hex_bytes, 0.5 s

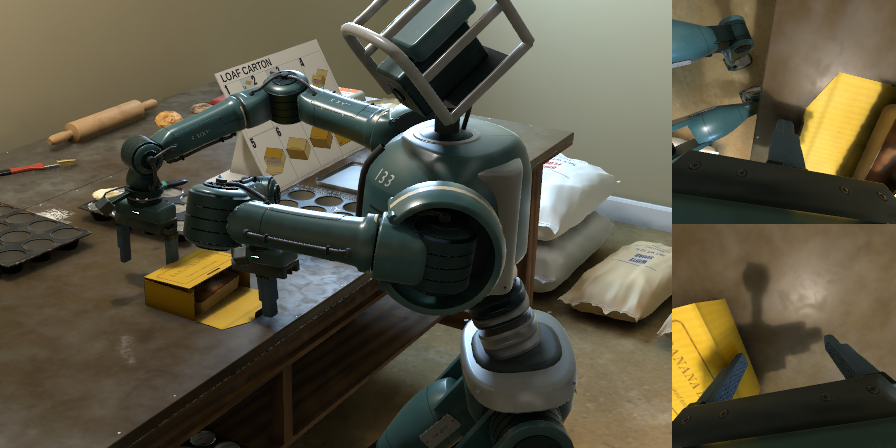R -347 811 1796, -1 100 -1, -84 -1 54, 103. L -113 831 1646, 8 100 -4, -84 9 54, 0. Base. Camera 851, 0 38 93, 100 0 0

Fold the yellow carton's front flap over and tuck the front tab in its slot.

8008008008008008000E780888183E800800800FFF800800800
